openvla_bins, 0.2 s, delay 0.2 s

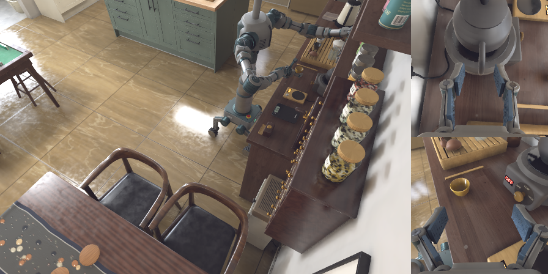R 675 -489 1868, 73 -20 65, 60 65 -47, 96. L 993 -549 1842, -31 92 25, -88 -37 28, 46. Base. Camera 2268, -1 -59 -81

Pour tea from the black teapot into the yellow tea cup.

129 121 133 128 128 128 254 126 133 129 138 132 125 123 128 128 128
